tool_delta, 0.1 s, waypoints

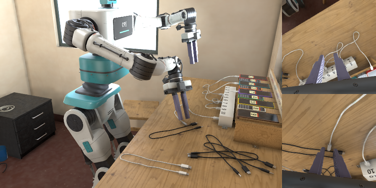R 199 522 1016, 19 86 -47, 92 0 38, 26. L 302 344 1364, 17 98 -7, 66 -6 75, 30. Base. Camera 557, 0 37 93, 100 0 0

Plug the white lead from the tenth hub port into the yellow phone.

R508500515499500500500 L500500500500500499500 B500500500
